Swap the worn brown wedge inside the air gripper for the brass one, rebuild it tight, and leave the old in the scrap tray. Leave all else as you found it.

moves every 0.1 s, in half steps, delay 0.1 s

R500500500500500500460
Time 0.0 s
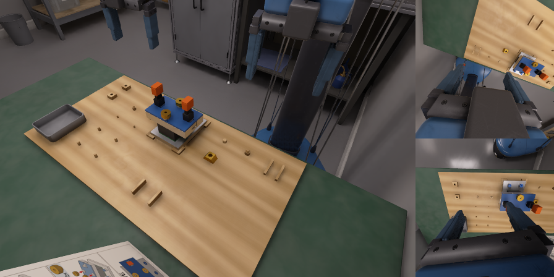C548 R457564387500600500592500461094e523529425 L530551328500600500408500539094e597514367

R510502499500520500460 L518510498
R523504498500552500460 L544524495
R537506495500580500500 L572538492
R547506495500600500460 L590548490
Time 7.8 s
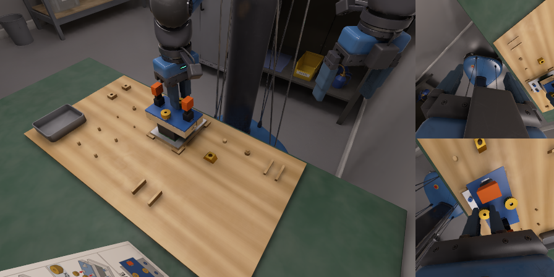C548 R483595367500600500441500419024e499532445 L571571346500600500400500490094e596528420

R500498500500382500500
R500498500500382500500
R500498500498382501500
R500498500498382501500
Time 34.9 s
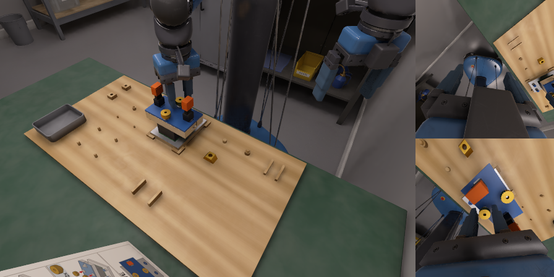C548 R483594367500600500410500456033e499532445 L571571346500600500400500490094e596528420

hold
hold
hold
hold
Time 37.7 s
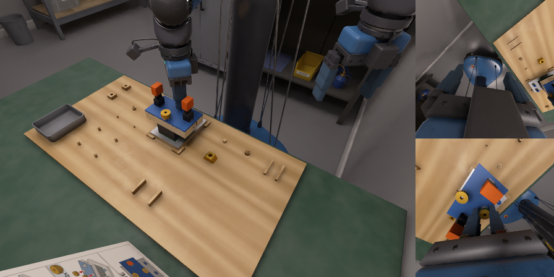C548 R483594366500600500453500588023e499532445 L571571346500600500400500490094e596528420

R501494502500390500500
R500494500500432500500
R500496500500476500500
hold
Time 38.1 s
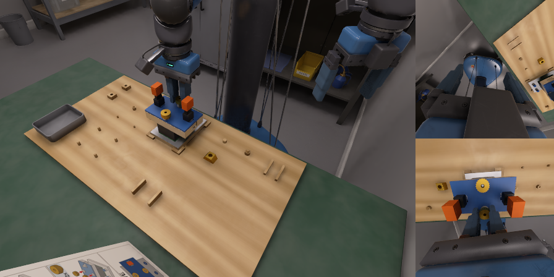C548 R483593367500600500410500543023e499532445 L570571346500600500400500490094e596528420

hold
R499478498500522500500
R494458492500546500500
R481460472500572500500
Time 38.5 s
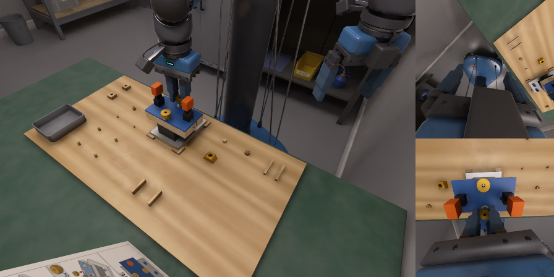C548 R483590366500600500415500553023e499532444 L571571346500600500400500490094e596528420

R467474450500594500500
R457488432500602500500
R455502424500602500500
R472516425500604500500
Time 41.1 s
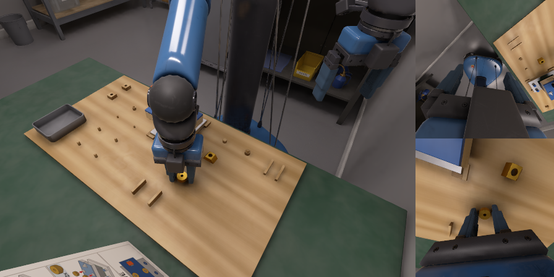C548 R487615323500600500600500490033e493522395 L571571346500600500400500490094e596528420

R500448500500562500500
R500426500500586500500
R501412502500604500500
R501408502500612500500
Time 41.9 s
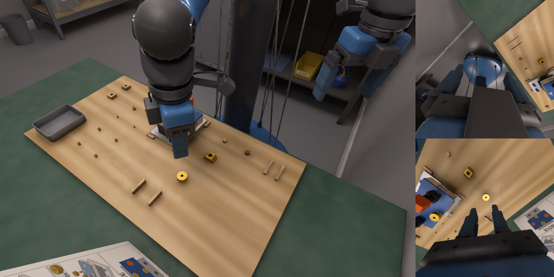C548 R485586327500600500510500401033e494528408 L571571346500600500400500490094e596528420

R470496584500614500500
R469500591502614499500
R471502587502612499500
R476516574500612500500
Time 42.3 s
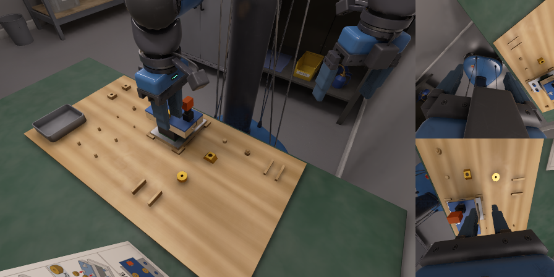C548 R479585345500600500431500427033e495532425 L570571346500600500400500490094e596528420

R480530556500608500500
R487542532502592499500
R497546511503570501500
R500532500501540502500
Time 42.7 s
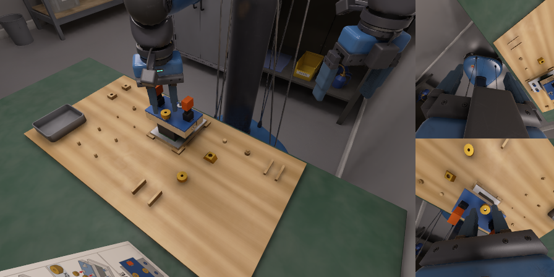C548 R475592355501600500400501493033e496532432 L571571346500600500400500490094e596528420

hold
R500500500
hold
hold
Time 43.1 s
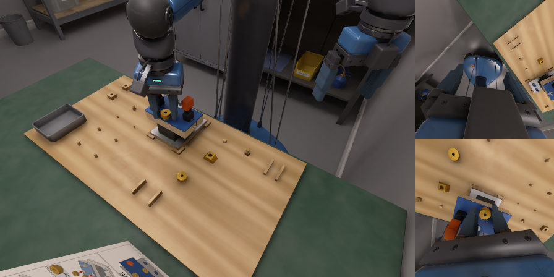C548 R475595355500600500400500505033e496532432 L571571346500600500400500490094e596528420

hold
R500500500
hold
R500500500500500500467
hold
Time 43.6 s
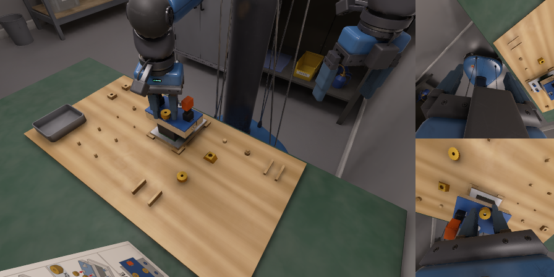C548 R475595355500600500400500504033e496532432 L571571346500600500400500490094e596528420

hold
hold
R500500500500492500500
R500500500500450500500
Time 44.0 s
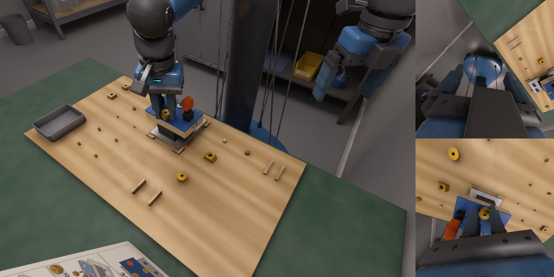C548 R475595355500600500400500502024e496532432 L571571346500600500400500490094e596528420

R500498500500406500500
R500500500500386500500
R500500500500382500500
R500500500500382500500
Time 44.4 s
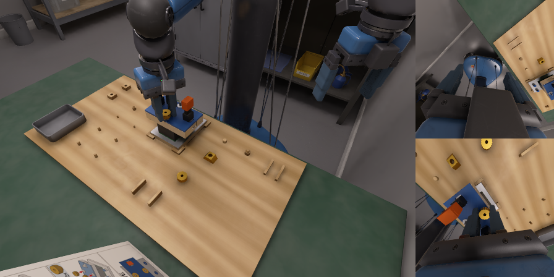C548 R475595355500600500421500439024e496532432 L571571346500600500400500490094e596528420

R500498500500382500500
R500498500500382500500
R500498500500382500500
R500498500500382500500
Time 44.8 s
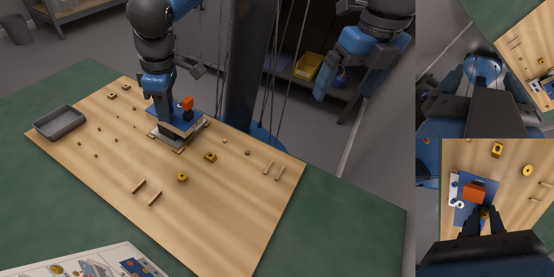C548 R475595355500600500510500400024e496532432 L571571346500600500400500490094e596528420

R500498500500382500500
R500498500500384500500
R500498500500382500500
R500498500500382500500
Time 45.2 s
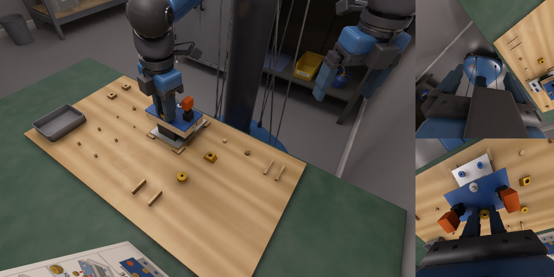C548 R475595355500600500584500445024e496532432 L571571346500600500400500490094e596528420

R500498500498382501500
R500498500498382501500
R500498500500382500500
R500498500500382500500
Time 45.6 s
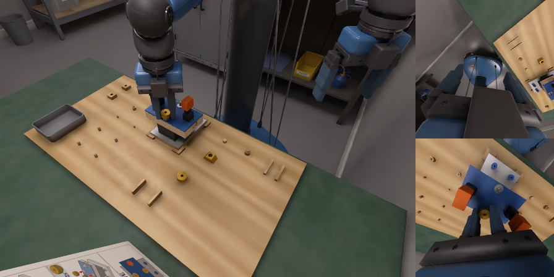C548 R475595355500600500595500531024e496532432 L571571346500600500400500490094e596528420

R500500500500382500500
R500500500500382500500
R500498500500382500500
R502498499500382500500
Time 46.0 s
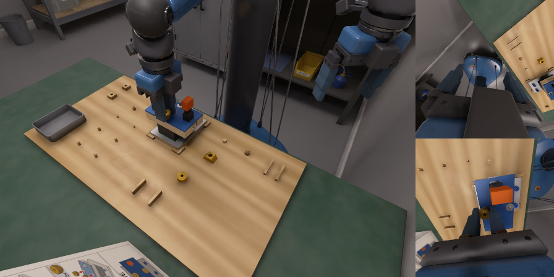C548 R475595355500600500545500589024e496532432 L571571346500600500400500490094e596528420

R502498499498382501500
R500498500498382501500
R500498500500382500500
R500498500500382500500
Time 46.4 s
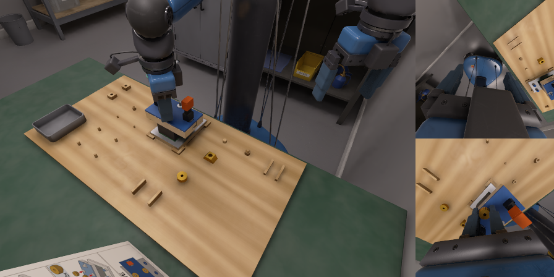C548 R475595355500600500448500586024e496532432 L571571346500600500400500490094e596528420

R500500500498390501500
R500500500498432501500
R501500502500476500500
hold
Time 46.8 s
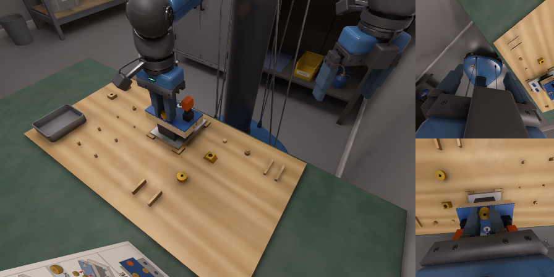C548 R475595355500600500412500548024e496532432 L571571346500600500400500490094e596528420

hold
hold
hold
R500500500500500500514
R500500500500500500509
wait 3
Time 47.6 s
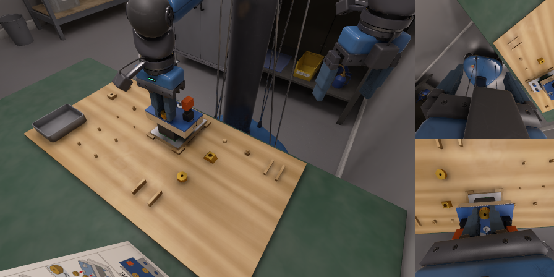C548 R475595355500600500412500548033e496532432 L571571346500600500400500490094e596528420

hold
R501498502500528500500
R501498502500576500500
R500500500500606500500
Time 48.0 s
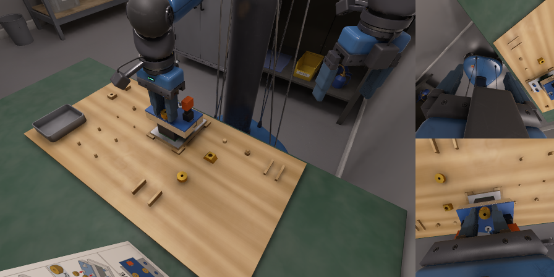C548 R475595355500600500428500569033e496532432 L571571346500600500400500490094e596528420

R500500500500616500500
R500498500500618500500
R500498500500618500500
R500500500500618500500
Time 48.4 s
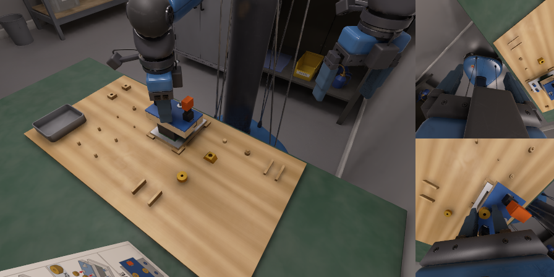C548 R475595355500600500508500600033e496532432 L571571346500600500400500490094e596528420

R500500500500618500500
R500500500500618500500
R500500500500618500500
R500500500500618500500
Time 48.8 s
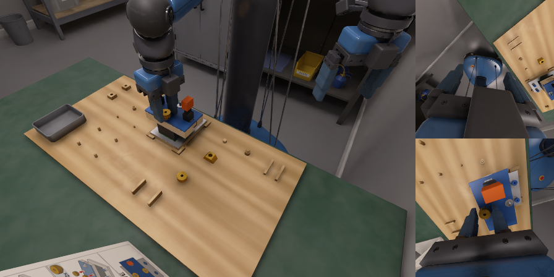C548 R475595355500600500583500556033e496532432 L571571346500600500400500490094e596528420

R500498500500618500500
R500498500500616500500
R500500500500616500500
R500500500500618500500
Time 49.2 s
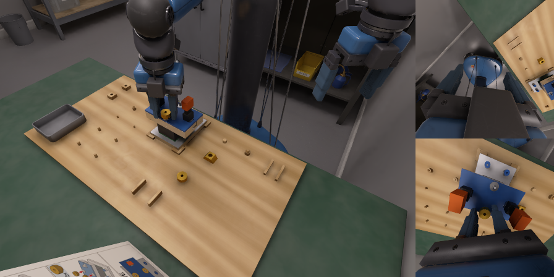C548 R475595355500600500595500470033e496532432 L571571346500600500400500490094e596528420

R500500500500618500500
R500498500499618498500
R501498502497618499500
R501500502500618500500
